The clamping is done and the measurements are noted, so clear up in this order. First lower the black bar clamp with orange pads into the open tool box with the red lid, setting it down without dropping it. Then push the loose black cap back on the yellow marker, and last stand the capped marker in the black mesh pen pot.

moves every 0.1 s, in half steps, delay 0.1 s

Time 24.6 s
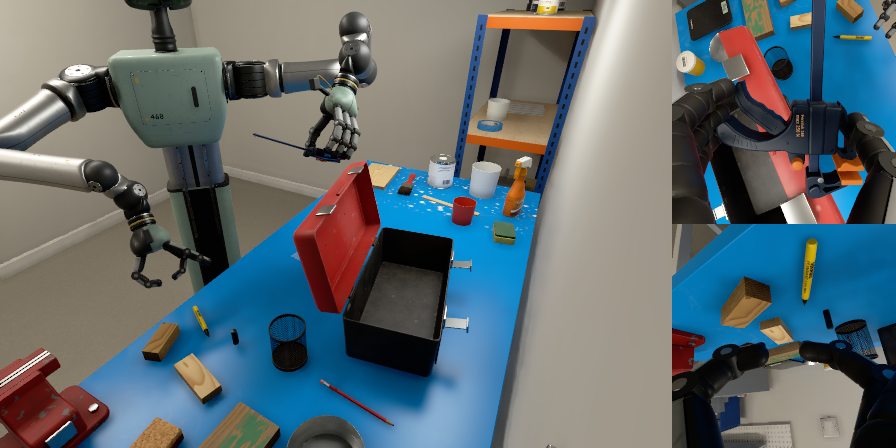C531 R397652433541578452583490555023t500479629i523602629m500519630r477603629e292581458 L494573458469574440435530570100t500563645i523452647m500445647r477440646e519551569

L583484448495478507500
L587504455500478504500
L588524466504478503500
L583542477509478500500
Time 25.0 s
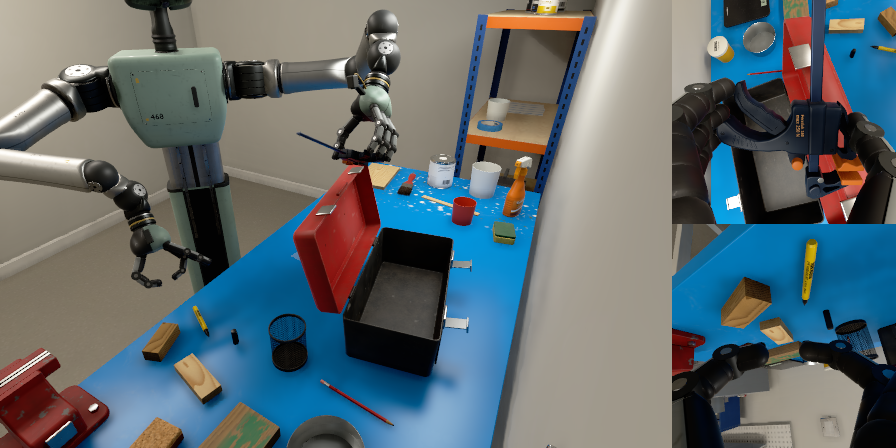C531 R397652433541578452583491555023t500479629i523602629m500519630r477603629e292581458 L513572446474571434424527559100t500563645i523452647m500445647r477440646e518550560

L578558489511478496500
L568572499514480497500
L561582508519482497500e496504475
L551586511520484496500
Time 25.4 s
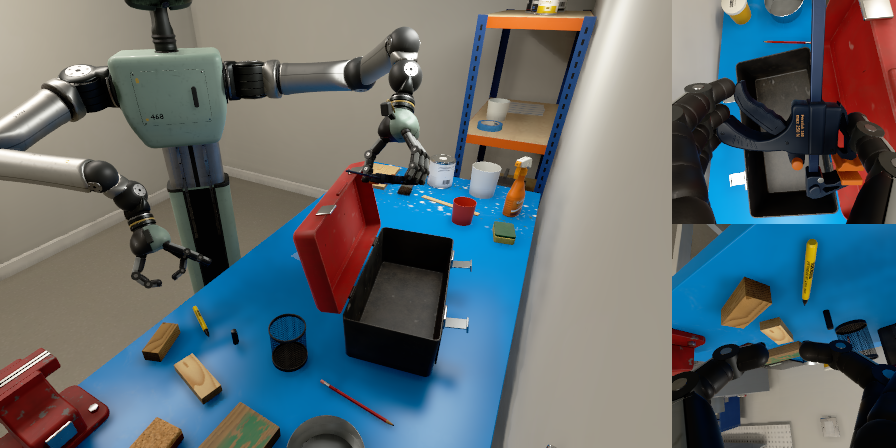C531 R397652433541578452583491555023t500479629i523602629m500519630r477603629e292581458 L530586443484577438416522549100t500563645i523452647m500445647r477440646e518552555

L544588515521486497500
L536592519522488499500
L531594524525488500500
L525592525523488501500
